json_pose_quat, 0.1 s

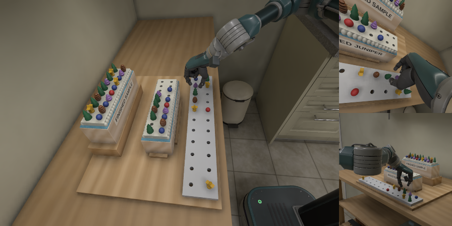R 485 -379 83, 1 -1 -100, 88 -47 1, 15, tips 15 26 124, 15 67 125, 6 44 73, -10 41 65, -22 39 60. Camera 549 145 518, 7 -66 -75, -100 1 -10
{"arm": {"position": [0.485, -0.379, 0.083], "rotation": [0.005, 0.859, 0.513, 0.003], "gripper": 0.015, "thumb": [0.015, 0.026, 0.124], "index": [0.015, 0.067, 0.125], "middle": [0.006, 0.044, 0.073], "ring": [-0.010, 0.041, 0.065], "little": [-0.022, 0.039, 0.060]}}

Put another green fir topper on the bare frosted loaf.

{"arm": {"position": [0.485, -0.378, 0.080], "rotation": [0.004, 0.858, 0.514, 0.002], "gripper": 0.014, "middle": [0.006, 0.043, 0.074], "ring": [-0.010, 0.040, 0.066], "little": [-0.021, 0.040, 0.059]}}
